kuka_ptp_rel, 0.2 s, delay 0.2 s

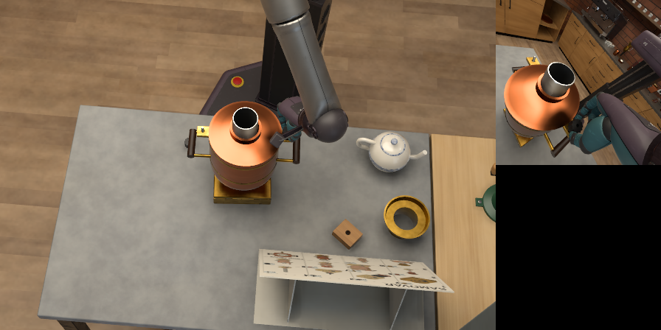R joints -14 68 30 79 142 -81 5, 447 189 1064, 1 0 -100, -62 -78 -1, 11, tips 15 28 124, 16 63 125, 6 45 63, -10 42 56, -22 41 51. Torso joints 975. Base. Camera 1236 417 2571, -40 -16 -90, -44 90 3

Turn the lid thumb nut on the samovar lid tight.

PTP_REL {A1 0.23, A2 0.16, A3 0.45, A4 -0.02, A5 -0.39, A6 -0.16, A7 0.26}
GRIP(0.0)
